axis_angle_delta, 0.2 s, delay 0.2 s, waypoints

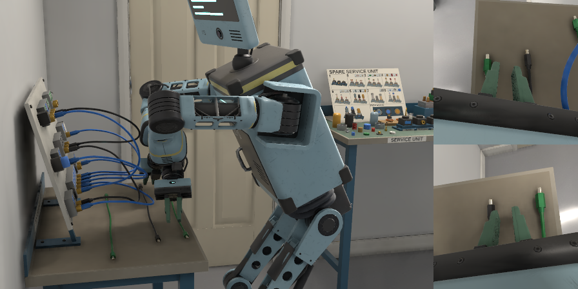R 382 -288 31, 13 -65 -75, -99 -13 -5, 21. L 361 173 53, 9 71 -70, 98 -20 -7, 21. Base. Camera 611 1815 674, -22 -95 -23, -97 22 1

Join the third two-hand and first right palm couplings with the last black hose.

right position: 3.0 0.4 1.2; rotation: -0.45 0.26 -0.86 9.2
left position: 5.2 1.9 -1.0; rotation: -0.10 -0.33 0.94 11.9
base: 0.0 0.0 0.0
